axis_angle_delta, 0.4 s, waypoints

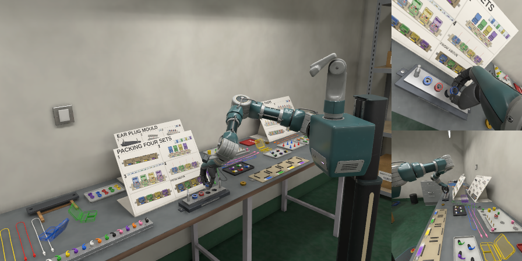R 561 -87 78, 5 -2 -100, 56 -83 4, 16, tips 16 31 124, 24 62 125, 6 61 125, -10 43 55, -22 42 51. Base. Camera 640 1098 668, -3 -96 -27, -100 4 -5

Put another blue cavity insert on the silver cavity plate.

position: 0.0 0.0 -1.2; rotation: 0.14 -0.99 0.05 0.2; gripper: 0.1; thumb: 0.2 1.6 -0.5; index: -0.1 -0.8 -0.3; middle: 0.0 -0.7 -0.3; ring: 0.0 0.0 0.0; little: 0.0 0.0 0.0
base: 0.0 0.0 0.0
